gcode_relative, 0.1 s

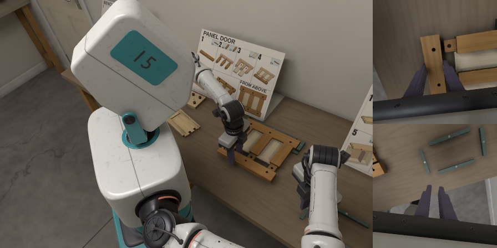R 442 -250 137, 1 0 -100, 4 -100 0, 18. L 371 82 27, 0 0 -100, 87 49 0, 40. Base. Camera 92 -547 994, 13 67 -73, 93 -34 -15

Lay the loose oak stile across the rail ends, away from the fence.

T2 G91 G1 X1.5 Y0.4 Z-5.9 A0.0 B0.0 C0.0 S29.6
